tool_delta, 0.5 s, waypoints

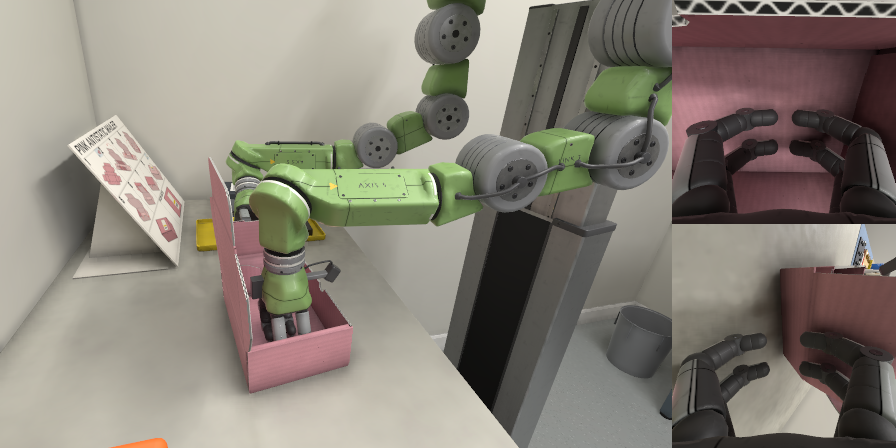R -146 358 657, 22 62 -75, 25 -78 -57, 32, tips 18 -24 131, 18 24 131, -18 24 131, -18 -24 131. L -59 413 464, 0 100 0, 40 0 -92, 13, tips 19 15 127, 18 -14 127, -18 -14 127, -18 14 127. Base. Camera 410, 3 39 92, 100 -7 0

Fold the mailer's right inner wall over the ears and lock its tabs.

R505556535497509500501t500500500i500500500m500500500r500500500 L503501509500501500508t500503503i500496502m500496503r500503503 B500500500
